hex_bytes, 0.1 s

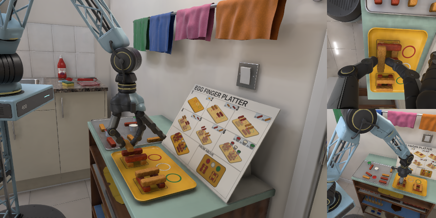R -108 328 741, 2 100 1, 90 -2 44, 17, tips 0 -21 176, 30 120 161, 0 19 179, -30 122 160. Camera 1277, 1 27 96, 100 -5 0

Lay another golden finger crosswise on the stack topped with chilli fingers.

8047F68398028057E3FCB800800800800800800800800800800800800
